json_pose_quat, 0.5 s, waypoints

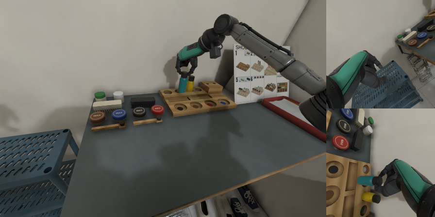R 682 -286 149, 36 -22 -91, 53 85 0, 13, tips 15 27 124, 15 65 126, 7 45 63, -10 42 56, -22 42 51. L 433 328 160, 23 -15 -96, -95 16 -25, 14, tips 15 -26 124, 15 -68 125, 6 -43 74, -10 -40 66, -21 -39 60. Base. Head -17 22. Camera 195 -27 325, 77 -27 -58, -29 -96 7
{"right": {"position": [0.682, -0.286, 0.149], "rotation": [0.209, 0.267, 0.939, -0.058], "gripper": 0.013, "thumb": [0.015, 0.027, 0.124], "index": [0.015, 0.065, 0.126], "middle": [0.007, 0.045, 0.063], "ring": [-0.010, 0.042, 0.056], "little": [-0.022, 0.042, 0.051]}, "left": {"position": [0.433, 0.328, 0.160], "rotation": [0.041, -0.633, 0.762, -0.133], "gripper": 0.014, "thumb": [0.015, -0.026, 0.124], "index": [0.015, -0.068, 0.125], "middle": [0.006, -0.043, 0.074], "ring": [-0.010, -0.040, 0.066], "little": [-0.021, -0.039, 0.060]}, "base": [0.000, 0.000, 0.000], "head": [-0.298, 0.385]}

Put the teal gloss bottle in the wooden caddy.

{"right": {"position": [0.690, -0.396, 0.147], "rotation": [0.200, 0.377, 0.900, -0.085], "gripper": 0.000, "thumb": [0.017, 0.042, 0.120], "index": [0.017, 0.050, 0.121], "ring": [-0.010, 0.042, 0.057], "little": [-0.021, 0.041, 0.051]}, "left": {"position": [0.432, 0.328, 0.160]}}
